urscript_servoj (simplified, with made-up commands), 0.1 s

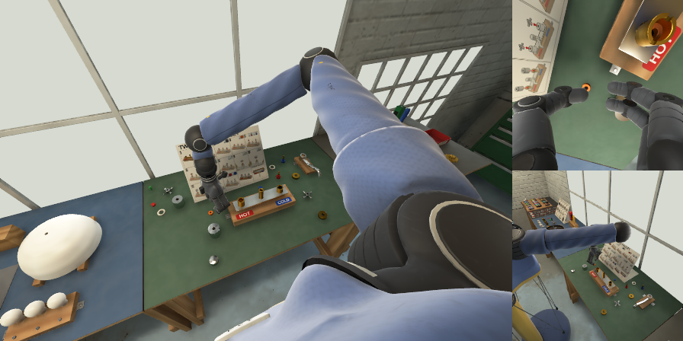R joints 93 38 -117 113 -66 -8 -26, 653 -194 83, 0 0 -100, -99 -16 0, 28, tips 0 -26 159, 15 24 160, -15 25 160. Torso joints 859. Base. Camera 126 -52 827, 58 -40 -71, -57 -82 0
servoj([1.6238, 0.6717, -2.0440, 1.9789, -1.1543, -0.1351, -0.4582])
rq_move(208)
set_thumb([0.000, -0.026, 0.159])
set_index([0.015, 0.024, 0.160])
set_middle([-0.015, 0.025, 0.160])
set_torso([0.859])
set_base([0.000, 0.000, 0.0000])

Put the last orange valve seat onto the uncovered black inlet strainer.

servoj([1.5881, 0.6092, -2.0487, 1.9164, -1.1200, -0.1440, -0.5700])
set_index([0.015, 0.025, 0.160])
set_middle([-0.015, 0.024, 0.160])
set_base([0.000, 0.000, -0.0004])
